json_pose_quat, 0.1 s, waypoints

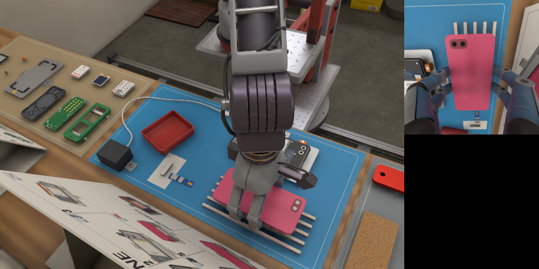R 837 295 844, -1 -1 -100, 100 0 -1, 70, tips 18 -44 146, 18 42 146, -18 42 146, -18 -44 146. Camera 1123 428 1404, -50 -42 -76, -52 84 -12
{"arm": {"position": [0.837, 0.295, 0.844], "rotation": [0.001, -0.705, -0.709, 0.006], "gripper": 0.070, "thumb": [0.018, -0.044, 0.146], "index": [0.018, 0.042, 0.146], "middle": [-0.018, 0.042, 0.146], "ring": [-0.018, -0.044, 0.146]}}

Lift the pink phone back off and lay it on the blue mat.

{"arm": {"position": [0.845, 0.298, 0.820], "rotation": [0.003, -0.708, -0.706, 0.001], "gripper": 0.055, "thumb": [0.018, -0.032, 0.145], "index": [0.018, 0.020, 0.143], "middle": [-0.018, 0.020, 0.143], "ring": [-0.018, -0.020, 0.143]}}
